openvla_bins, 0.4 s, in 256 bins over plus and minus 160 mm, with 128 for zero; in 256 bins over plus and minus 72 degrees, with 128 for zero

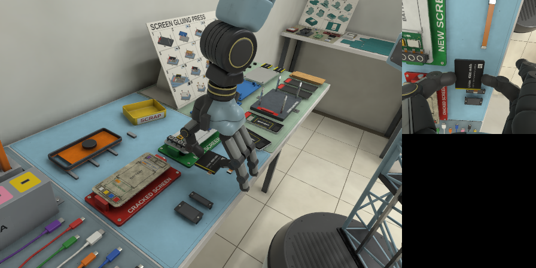R 26 64 669, -9 83 56, 85 36 -39, 47, tips 0 -36 159, 30 100 173, 0 33 160, -30 102 173. Camera 1285, 10 -82 -56

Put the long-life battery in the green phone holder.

113 89 174 128 130 130 53 128 128 128 128 128 128 128 128 128 128 127 129
